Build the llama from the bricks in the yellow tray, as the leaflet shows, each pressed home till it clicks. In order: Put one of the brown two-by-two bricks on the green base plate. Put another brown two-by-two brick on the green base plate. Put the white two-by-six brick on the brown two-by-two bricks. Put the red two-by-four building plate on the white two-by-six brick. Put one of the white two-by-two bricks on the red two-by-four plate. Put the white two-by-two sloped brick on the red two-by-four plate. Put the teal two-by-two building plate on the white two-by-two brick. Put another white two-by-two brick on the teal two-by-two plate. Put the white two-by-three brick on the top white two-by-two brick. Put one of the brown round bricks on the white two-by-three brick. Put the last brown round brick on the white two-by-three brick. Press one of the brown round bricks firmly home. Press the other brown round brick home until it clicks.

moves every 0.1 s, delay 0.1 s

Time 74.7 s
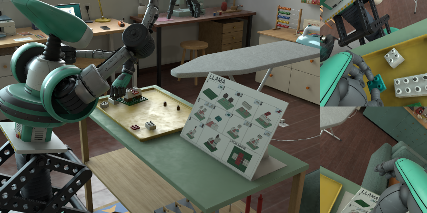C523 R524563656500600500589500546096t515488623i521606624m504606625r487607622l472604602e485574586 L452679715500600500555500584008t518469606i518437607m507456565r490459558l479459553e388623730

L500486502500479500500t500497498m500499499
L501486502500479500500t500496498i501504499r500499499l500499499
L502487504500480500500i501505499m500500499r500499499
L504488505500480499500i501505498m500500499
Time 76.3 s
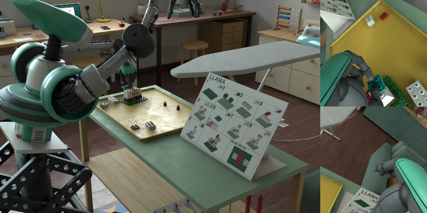C523 R524563656500600500589500546096t515488623i521606624m504606625r487607622l472604602e485574586 L462668728500600500445500584008t517469606i518438608m507455563r490457556l478458551e370620733

L505504508500484500500t500492497
L503504504500490499500
L501501501501496499500i502508496
L500500500
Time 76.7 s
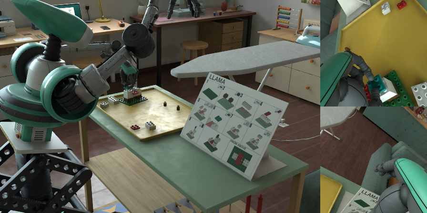C523 R524563656500600500589500546096t515488623i521606624m504606625r487607622l472604602e485574586 L463670731500600500431500572008t517469607i518438608m507455563r490457556l478458551e367619733

Li502509496
Lt501492496
L499502500499502500500
L499503500
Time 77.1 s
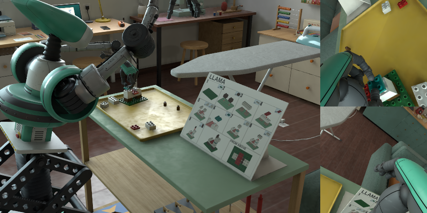C523 R524563656500600500589500546096t515488623i521606624m504606625r487607622l472604602e485574586 L463670731500600501430500572008t517469607i518438608m507455563r490457556l478458551e367619733

L499504500499502500500
L500503500500501500500
L500502500
L500502500
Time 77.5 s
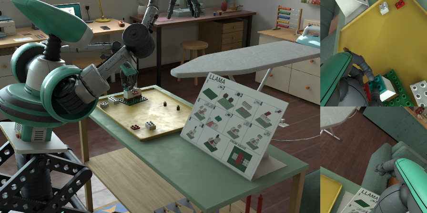C523 R524563656500600500589500546096t515488623i521606624m504606625r487607622l472604602e485574586 L463671731500600500432500573008t517469607i518438608m507455563r490457556l478458551e368620733

L500503500
L500505500
L500507500
L499508500
